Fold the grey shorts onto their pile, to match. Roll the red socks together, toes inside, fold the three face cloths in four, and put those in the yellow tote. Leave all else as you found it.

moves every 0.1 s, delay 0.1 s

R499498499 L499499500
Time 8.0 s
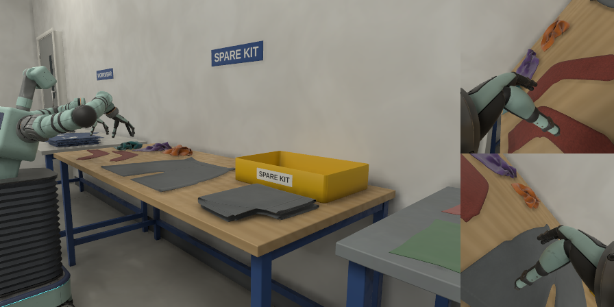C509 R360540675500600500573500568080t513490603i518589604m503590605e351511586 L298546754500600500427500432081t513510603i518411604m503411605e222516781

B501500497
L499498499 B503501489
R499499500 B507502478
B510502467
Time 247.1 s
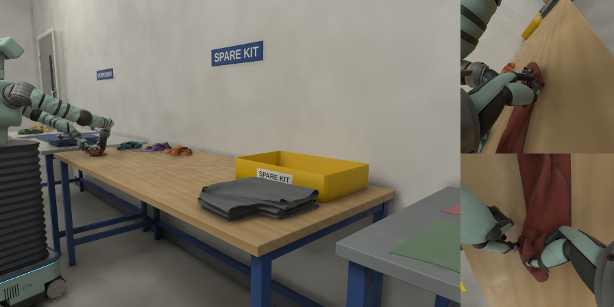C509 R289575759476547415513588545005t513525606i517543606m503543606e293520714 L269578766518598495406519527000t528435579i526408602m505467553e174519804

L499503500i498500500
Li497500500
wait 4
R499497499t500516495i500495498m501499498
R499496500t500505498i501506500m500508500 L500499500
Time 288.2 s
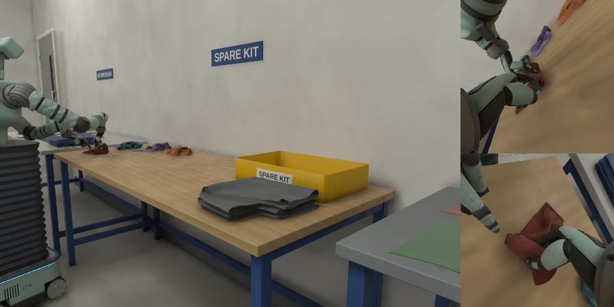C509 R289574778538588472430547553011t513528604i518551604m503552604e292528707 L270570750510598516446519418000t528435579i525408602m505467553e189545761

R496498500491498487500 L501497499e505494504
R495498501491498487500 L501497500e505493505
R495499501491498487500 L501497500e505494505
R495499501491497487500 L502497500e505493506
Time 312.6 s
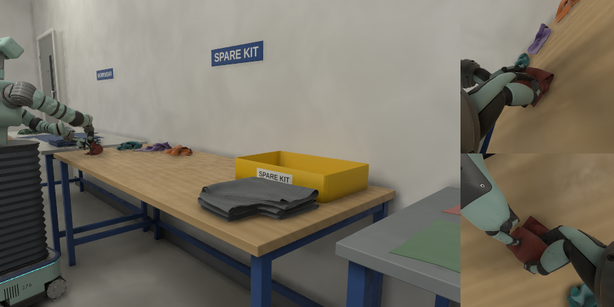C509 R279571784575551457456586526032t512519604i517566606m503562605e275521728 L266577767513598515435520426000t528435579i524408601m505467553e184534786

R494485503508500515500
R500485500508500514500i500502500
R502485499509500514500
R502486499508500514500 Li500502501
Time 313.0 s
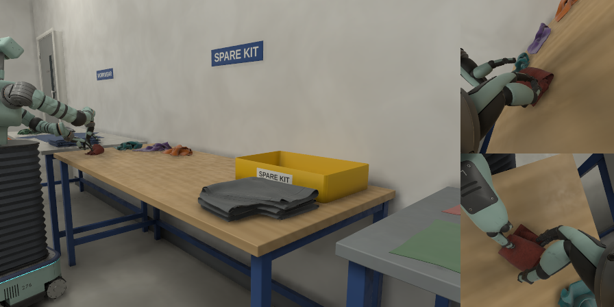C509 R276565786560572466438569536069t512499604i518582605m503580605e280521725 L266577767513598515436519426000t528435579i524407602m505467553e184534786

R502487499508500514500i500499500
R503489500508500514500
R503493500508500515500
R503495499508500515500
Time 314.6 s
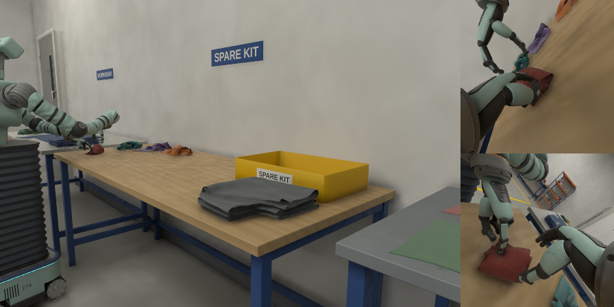C509 R284559784479597513416476548069t512498604i518580605m503580605e289535703 L266577767513598515436519426000t528435579i524408601m505467553e184534786

Li500501501
hold
Li500501501
R499498499
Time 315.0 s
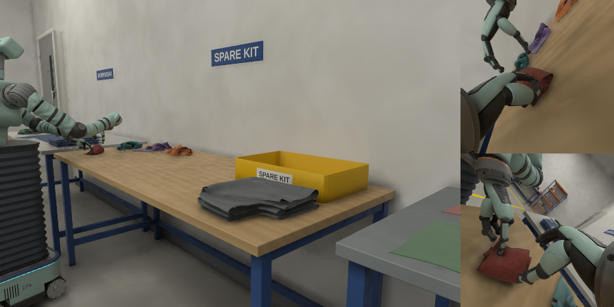C509 R284559783473595516418469547069t512498604i518580605m503580605e289536702 L266577767513598515436519426000t528435579i524408602m505467553e184534786

R499500498500499501500t500499500i500501500m500501500
R499503496501498502500
R499505495502496504500
R499508493503494506500
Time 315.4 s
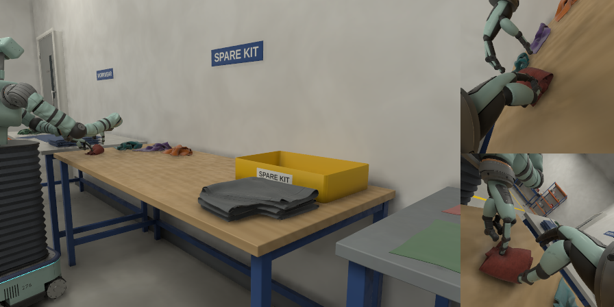C509 R284560782470594516418466545071t512497604i518581605m503581605e288536702 L266577767513598515436519426000t528435579i524408602m505467553e184534786

R499511493504494508500
R499511495504496509500
R499511497505497509500
R499510499505499510500
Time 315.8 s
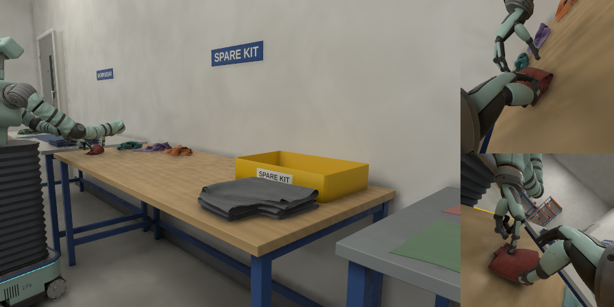C509 R284565780457588519420453537071t512497604i518582605m503581605e287537703 L266577767513598515436519426000t528435579i524408602m505467553e184534786

R499510499505500511500
R499510500505500510500
R498508500504500509500 Li501501500
R498506500503500507500
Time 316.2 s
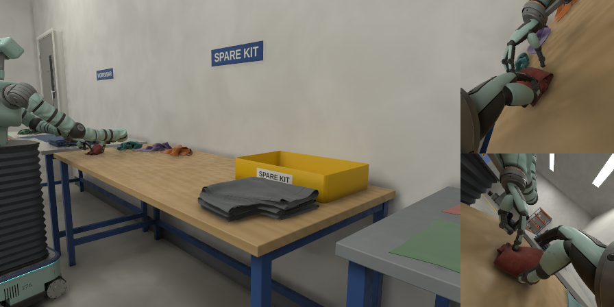C509 R284570780444579525428438532071t512497604i518582605m503581605e285536706 L266577767513598515436519426000t528435579i524408602m505467553e184534786

R498503500502500505500
hold
hold
Li499501501
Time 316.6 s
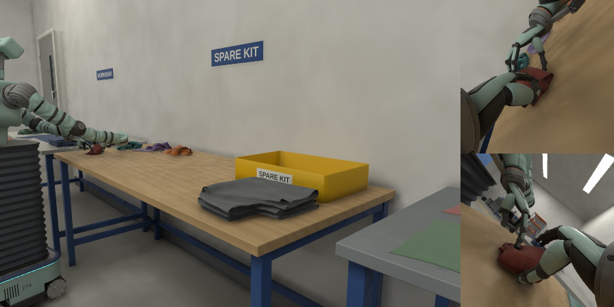C509 R283572781438574527433433530071t512497604i518582605m503581605e285534710 L266577767513598515436519426000t528435579i525408602m505467553e184534786

hold
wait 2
R497500500499500498500t500506500i500496500m500495500
R496501501498500495500t500507500i500495500
R495502501497500492500i500495500m500495500
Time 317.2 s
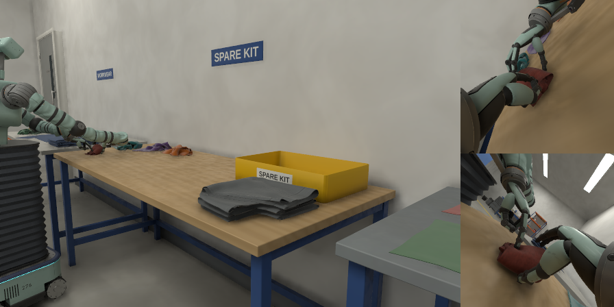C509 R283572781439575527432434531069t512498604i518581605m503580605e284534710 L266577767513598515436519426000t528435579i524408602m505467553e184534786

R494503501496500490500t500504500i500495500m500495500 Li500501500
R494504501496500490500t500504500i500498500m500499500
R495503501496500490500t500509500i500496500m500497500
R495503501495500490500t501514500i500493500m500496500
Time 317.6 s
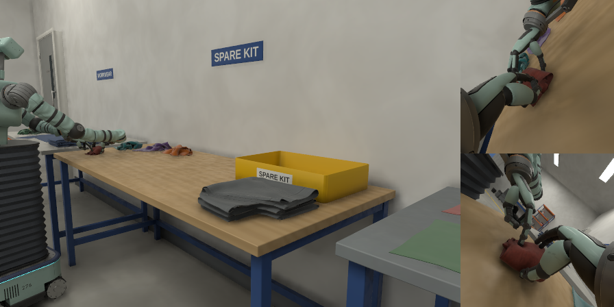C509 R282574781450584522423446534057t513505604i518575605m503574605e284537707 L266577767513598515436519426000t528435579i524408602m505467553e184534786

R495502501495500489500i500493500m500495500
R495501501496500489500t501507500m500496500
R495502501496500490500i500496500m500496500
R496502500496500492500t500501500m500496500
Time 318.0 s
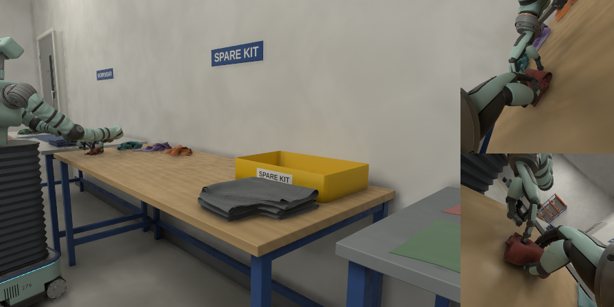C509 R281576782465592516416461537041t513516604i518569605m503570605e284539705 L266577767513598515436519426000t528435579i524408602m505467553e184534786

R497501500497500494500i500498500
hold
hold
Rt499500500 Li501500500
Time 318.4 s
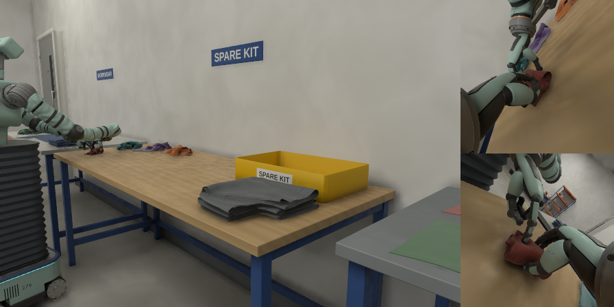C509 R280577782473595513413470539039t513516604i518568605m503568605e284539705 L266577767513598515436519426000t528435579i524408602m505467553e184534786

hold
Rt500501500i500498500m501497500
Rt501506499i500495500m501496500 L499497499
R498499499499500499500t501511498i500492499m501495499 L499495499e502496502
R497499500499500498500t501512498i500492499m500494499 L498494498
R497499500499500497500i500492499m500494499 L497492496
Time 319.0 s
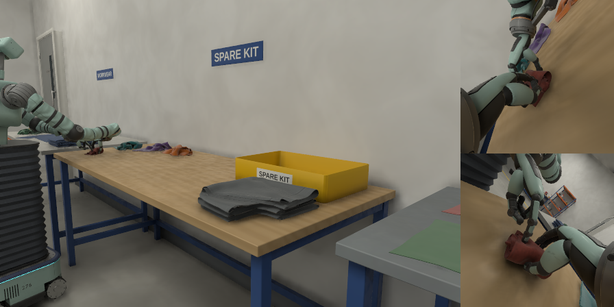C509 R280577782473596512413471539034t513518604i518565605m504566605e284539705 L266576767513598515436519426000t528435579i524408602m505467553e184534787

R497499499499500497500t501508499 L497491495
R497499499498500497500t501507499i500493499m500495500 L497492494
R498499500497500494500t500507499i500493499m500495500 L496492493
R497498500496500491500m500495500 L495492492
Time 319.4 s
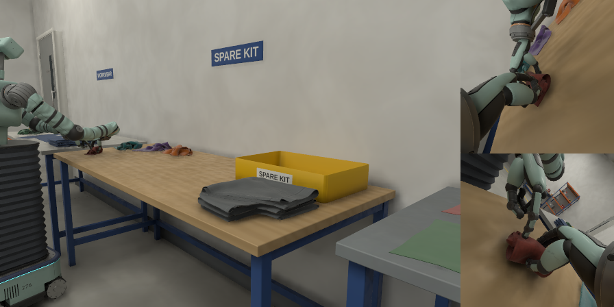C509 R279576782478597510412475540025t513524603i518562605m503563605e284539704 L265573765512598514436519426000t528435579i525408602m505467553e184534786

R497498500495500489500t500507498i500493499m500494499 L494492490i499500500
R497498500494500488500t500508498i499492499 L493493489
R497498500494500487500m500494499 L493494490
R497498500494500487500 L493495492e499502498
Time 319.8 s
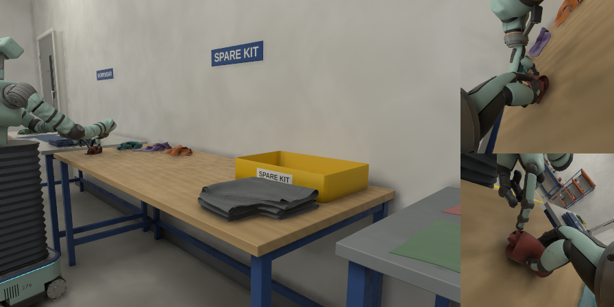C509 R279576783493600504409492541023t513525603i518560605m503561605e285538705 L263571761513598514435519426000t528435579i524408602m505467553e184536784

R498498500493500487500 L493496493e499501499
R498498500493501486500i500494499 L493496494
R497498500493501486500t500506499i500496499 L493497495
R497498500493500486500t500504499i500497499m500498500 L493497495
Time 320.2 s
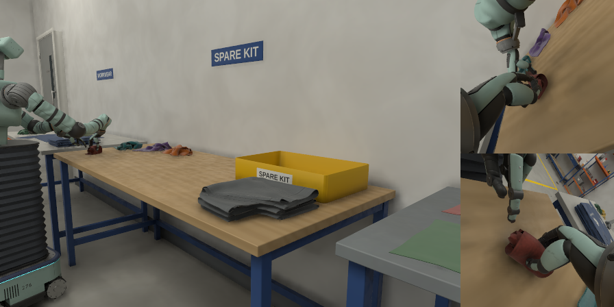C509 R278575783513599494410514541021t513525604i517558605m503559604e285536707 L260569758513598514436519426000t528435579i524408602m505467553e183538783

R498499500493500486500t500503500i500498500 L494497495
R498499500493501486500t500502500i500499500 L494497496
R498498499493501486500m500499501 L494498496
R497499499493501486500t500503499i500499500 L493497497
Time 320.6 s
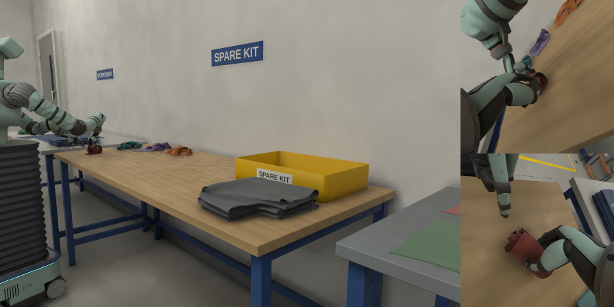C509 R278574783533593485415536539023t513522605i517558605m503558604e285532711 L257568756513598514435519426000t528435579i524408602m505467553e181540782

R497499500493501486500t500503499 L493497498
R497499500493501486500e491496514 L492498500
R498499500493501486500i501500500 L491498501
R497500500493502486500t500503500 L491498502
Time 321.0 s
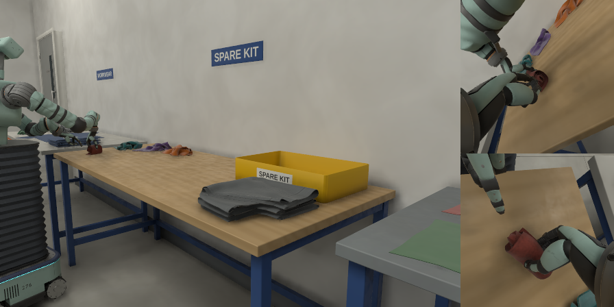C509 R278573783549584477424554536024t513521605i517558605m503557605e283530716 L255568755513598514436519426000t528435579i524408602m505467553e179542781

R498499500495501489500 L492497502e495499505
R498499499496501492500 L494498501
hold
L499499500
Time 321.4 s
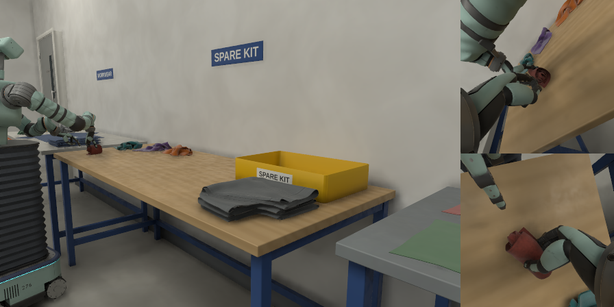C509 R277573783562572469436570532024t513520605i518559605m503556605e280528721 L251567756513598514435519426000t528435579i524408602m505467553e177542783

R500499499
hold
hold
R499501499
R499502499
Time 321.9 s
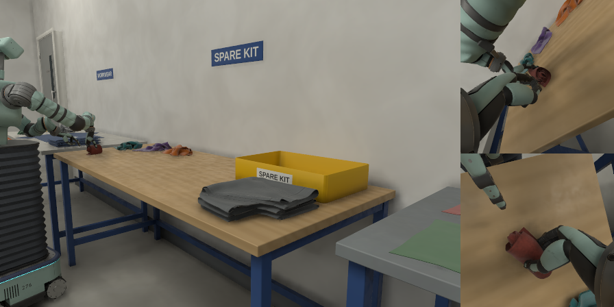C509 R277573783564570468438571532024t513521605i518559605m503557605e280528721 L251567756512598514436519426000t528435579i524408602m505467553e177543783

R499502500
R498502500
R499502499
hold
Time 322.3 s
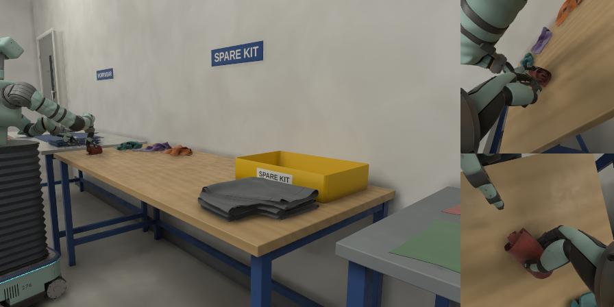C509 R277574783564570468438572532024t513520605i518558605m503556605e279528721 L251567756512598514436519426000t528435579i524408602m505467553e177543783

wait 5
R499499499500500501500
R499498499501500503500t499501500i500503501m500504501
R499497500503500505500t499493500i500509501m500511501
R498495500503500506500t499486500i500515501m500517501
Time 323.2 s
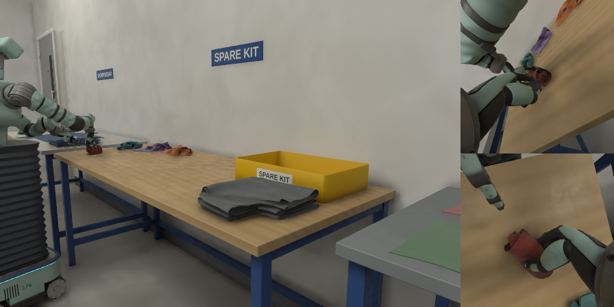C509 R277574783562571468436570532024t513520605i518558605m503556605e279528721 L251568756512598514436519426000t528435579i524408602m505467553e177543783

R497495500503500506500t500485499i500514499m500517500
R497495500504500506500t500488499m501515500
R498495500504500507500t500494499i500504499m501511499
R498495500503500507500t500499500m500505500
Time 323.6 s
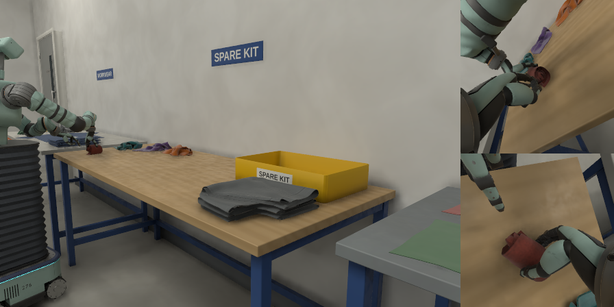C509 R276573783556578472430562536056t513505605i518573605m503573605e281529719 L251568756512598514436519426000t528435579i524408602m505467553e177543783

R498495500503500506500m500499500
R498495500503500506500m500496500
R498496500503500505500m500497500
R499497499502500504500
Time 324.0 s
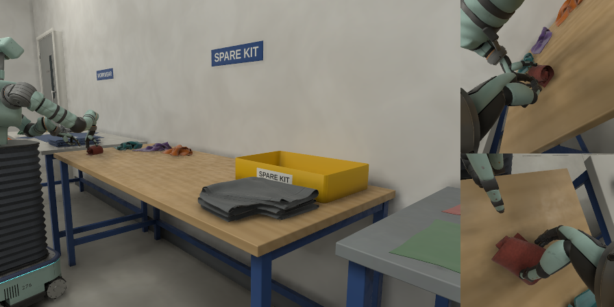C509 R275572784547585476424553538059t513504605i518575605m504576605e283530717 L251568756512598514436519426000t528435579i524408602m505467553e177543783

hold
hold
hold
hold
hold
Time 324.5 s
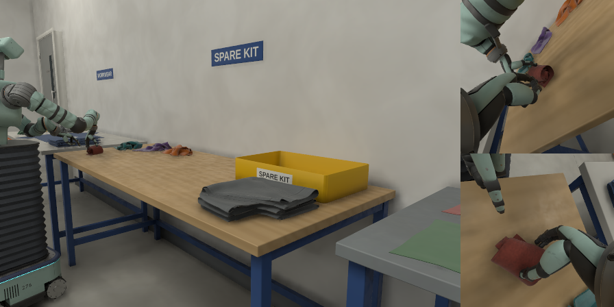C509 R275572784544587477423550539058t513504605i518575605m504575605e283530716 L251568756512598514436519426000t528435579i524408602m505467553e177543783

R497495501501500502500t500494499i500506500m500506500
R496491502502500503500
R496487502503500505500t500495500
R497485502504500507500
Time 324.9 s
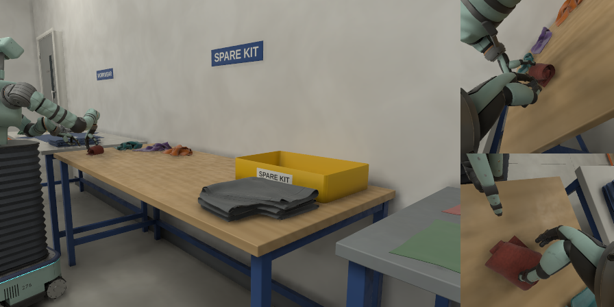C509 R274569785541589479421546540068t512499604i518580605m504580605e283530716 L251568756512598514436519426000t528435579i524408602m505467553e177543783

R498484501505500509500
R500484501506500511500
R503484501506500512500
R504485501505500511500
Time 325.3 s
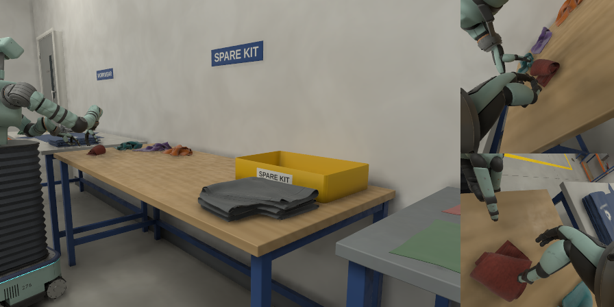C509 R273563786528595487415531543070t512498605i518581605m504581605e286529714 L251568756512598514436519426000t528435579i524408602m505467553e177543783

R503487501504500509500
R503491501504500506500
R501495501502500503500
hold
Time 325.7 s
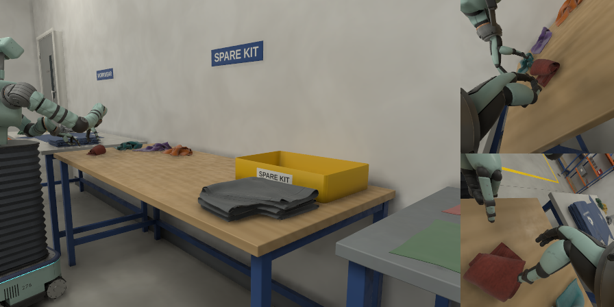C509 R274559787516598492412518544070t512498605i518581605m504581605e287529712 L251568756512598514436519426000t528435579i524408602m505467553e177543783

hold
R499498499
hold
hold
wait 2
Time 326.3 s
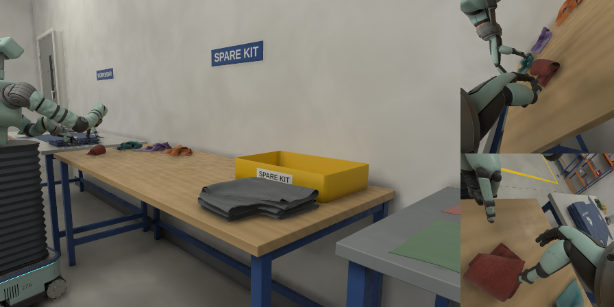C509 R274559787516598492412517544070t512498605i518581605m504581605e287529712 L251568756512598514436519426000t528435579i524408602m505467553e177543783

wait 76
R502494495501503502500 L492494507500501500500
R506488490502507503500 L484490516500502500500
R510482484503511504500 L478486525500503499500e477488528
R513478480504513505500 L474483532501504499500e471481536
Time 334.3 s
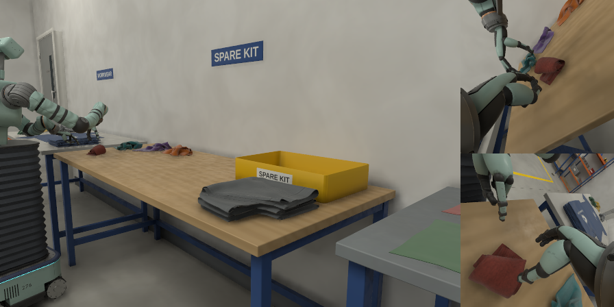C509 R276556784512599494415514551070t512498605i518581605m504581605e289529709 L247565761513598514434519427000t528435579i524408602m505467553e173542786

R514479478504514506500e512506473 L475483534501504500500e469477535
R514481478504515506500 L478485532501504500500e469475532
R513483478503515506500 L483490529501504499500e471475526
R513485477502515506500 L487494526501504499500e473477521
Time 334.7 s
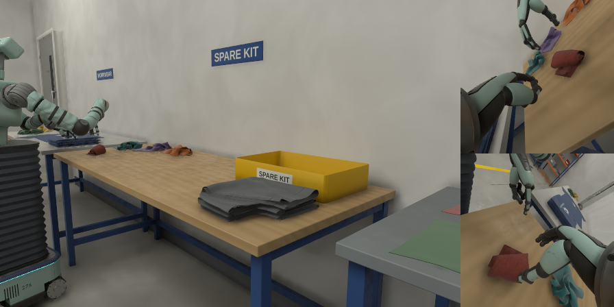C509 R283547775503600499428503569070t512498605i518581605m504581605e295532697 L237559776515598514430521432000t528435579i524408602m505467553e159533801

R513487477501515506500 L490497525502503498500e475479516
R513489476500515507500 L493498525502503498500
R513489476500515507500 L496499526502503497500
R513490476499515506500 L498499526503503497500
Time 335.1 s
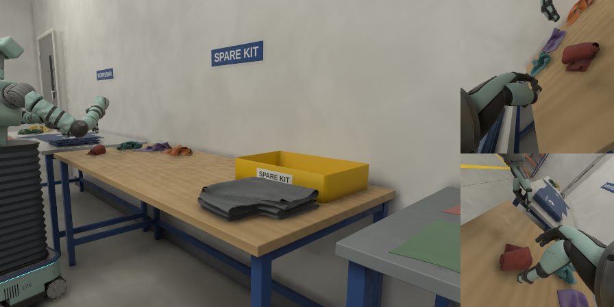C509 R288542765493600501446495584070t512498605i518581605m504581605e299532684 L233558787519597516427525436000t528435579i524408602m505467553e148524808

R512491475499515506500 L500499527503503497500
R512492475499515506500 L503499527502503497500
R512492476499515506500e500501474 L505498526502503497500
R511492476499515506500 L507498526503503496500e494487505
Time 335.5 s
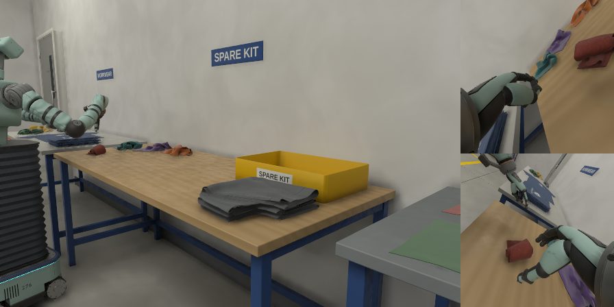C509 R294539754484599503468492594070t512498605i518581605m504581605e301531670 L235558799524595519425530441000t528435579i524408602m505467553e141517811

R511493477499515506500 L510499525503503496500
R510494479500515507500 L512499522502503497500
R510495480500514507500 L514498520502503497500
R510495480500514507500 L516499519502502496500
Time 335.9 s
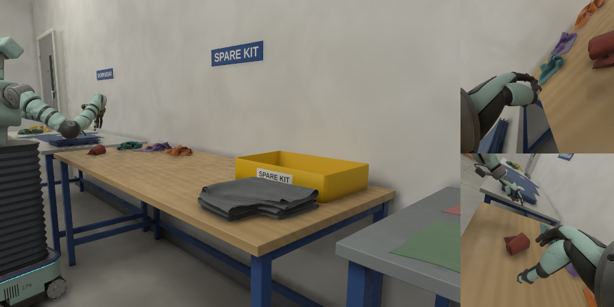C509 R299536745475597507491490599070t512498605i518581605m504581605e300531658 L240558810529593521424536446000t528435579i524408602m505467553e139513813

R509495481501514508500 L518500518502502496500
R509495482502513509500 L520501518502502497500e514499501
R508495483502513510500 L521502520503502496500e516500500
R508496484502513510500 L522503521503502496500
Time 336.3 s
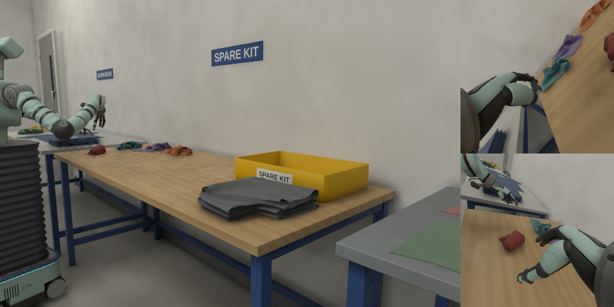C509 R303534737465593515513489598070t512498605i518581605m504581605e297531647 L249559818534591522424541449000t528435579i524408602m505467553e144513813

R508496484502513509500e489506485 L523504521502502496500
R507496484502513509500 L524505522502502496500
R506497485502513509500 L524506523502502496500
R506497486503513509500 L525506524502501496500
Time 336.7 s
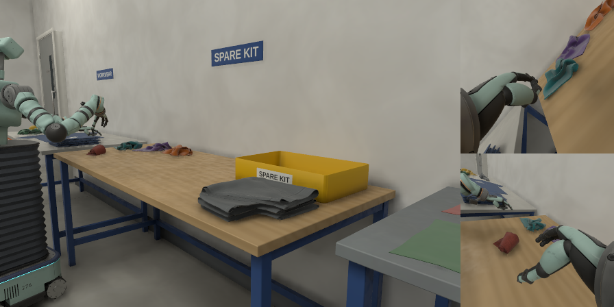C509 R307533730456586526534489593070t512498605i518581605m504581605e293533640 L260562828540589524425546453000t528435579i524408602m505467553e151514812

R506497487503513509500 L527507524502501496500
R505497488502513509500 L527507524503502496500e532505490
R504498490502510508500 L522505520e529503490
R502499493501507505500 L516503514501501498500e522504490
